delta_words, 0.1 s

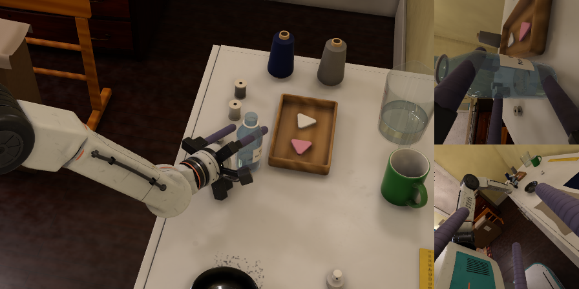R -327 697 42, 42 19 89, 91 -13 -40, 116. L 80 1014 901, 67 21 71, 23 85 -48, 86. Camera 1068, 1 75 66, 100 -1 0

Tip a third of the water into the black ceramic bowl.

R right 0 tipaway 0 L left 1 up 1 near 1 tipaway 0 open 9
